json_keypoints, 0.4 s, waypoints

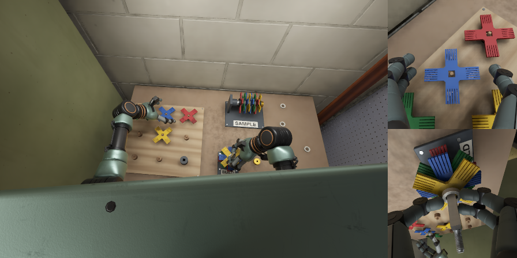R 300 -172 92, 3 39 -92, -93 35 12, 19, tips 0 -20 130, 12 17 131, -12 14 130. L 562 104 53, 41 -55 -73, -84 -53 -7, 114, tips 0 66 146, 12 -64 147, -12 -65 146. Base. Head -4 66. Camera 113 -4 809, 41 -3 -91, -7 -100 0
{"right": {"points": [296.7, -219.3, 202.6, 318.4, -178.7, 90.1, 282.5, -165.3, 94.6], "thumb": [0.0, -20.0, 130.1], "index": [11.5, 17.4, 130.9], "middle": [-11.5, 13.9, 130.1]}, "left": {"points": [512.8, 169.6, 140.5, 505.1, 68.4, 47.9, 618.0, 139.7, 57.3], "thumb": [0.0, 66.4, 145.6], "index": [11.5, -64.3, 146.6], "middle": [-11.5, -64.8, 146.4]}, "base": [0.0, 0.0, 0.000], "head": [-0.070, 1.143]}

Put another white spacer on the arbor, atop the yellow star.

{"right": {"points": [296.7, -218.6, 202.0, 311.5, -175.7, 90.3, 289.4, -167.8, 92.9], "thumb": [0.0, -17.4, 128.8], "index": [11.5, 14.0, 129.8], "middle": [-11.5, 13.3, 129.5]}, "left": {"points": [513.3, 169.5, 137.3, 505.4, 68.2, 44.4, 618.9, 140.1, 54.1], "thumb": [0.0, 66.0, 145.7], "index": [11.5, -64.4, 147.0], "middle": [-11.5, -65.2, 146.5]}, "base": [0.0, 0.1, 0.000], "head": [-0.067, 1.143]}
